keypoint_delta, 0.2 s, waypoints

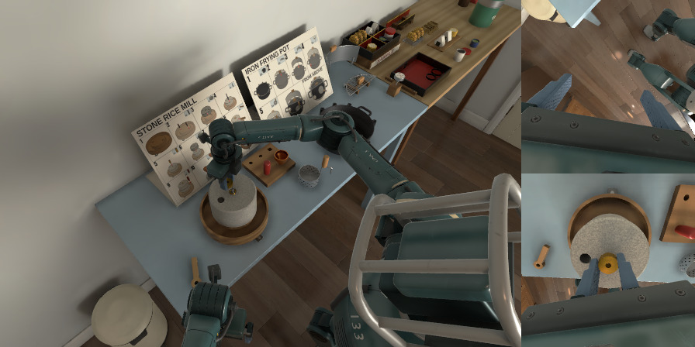R -91 845 605, 0 100 0, 50 0 87, 28. L -79 799 172, 0 100 -1, 99 0 -14, 110. Base. Camera 1032, 1 80 60, 100 -1 0

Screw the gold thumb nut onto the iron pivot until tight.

R500501500514499525486500476 L500500500 B500500500
